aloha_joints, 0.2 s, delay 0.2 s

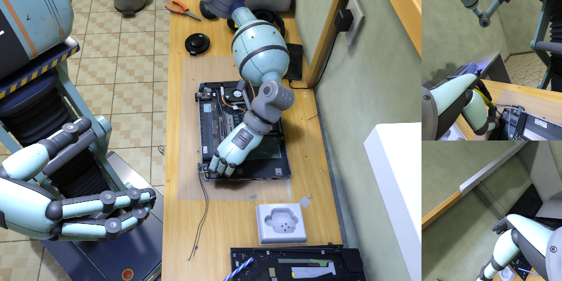R joints 63 36 -30 127 -118 72 -74, 505 -37 492, 7 94 -32, 99 -10 -8, 96, tips 15 -12 123, 21 106 124, 4 106 125, -13 107 122. L joints 47 58 -59 97 110 -67 -58, 453 223 80, -17 -14 -98, -10 99 -12, 6, tips 17 -32 106, 18 -63 108, 7 -43 74, -10 -40 66. Torso joints 488. Camera 707 -103 814, -36 41 -84, 74 67 1
[0.813, 1.007, -1.029, 1.696, 1.920, -1.167, -1.020, 0.06, 0.017, -0.032, 0.106, 0.018, -0.063, 0.108, 0.007, -0.043, 0.074, -0.010, -0.040, 0.066, 1.097, 0.631, -0.518, 2.210, -2.062, 1.252, -1.291, 1.00, 0.015, -0.012, 0.123, 0.021, 0.106, 0.124, 0.004, 0.106, 0.125, -0.013, 0.107, 0.122, 0.488]

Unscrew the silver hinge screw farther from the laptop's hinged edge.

[0.810, 1.001, -1.030, 1.687, 1.917, -1.166, -1.025, 0.07, 0.017, -0.032, 0.106, 0.017, -0.062, 0.108, 0.007, -0.043, 0.074, -0.010, -0.041, 0.066, 1.097, 0.631, -0.518, 2.209, -2.062, 1.251, -1.292, 1.00, 0.015, -0.012, 0.123, 0.021, 0.106, 0.124, 0.004, 0.106, 0.125, -0.013, 0.107, 0.122, 0.488]
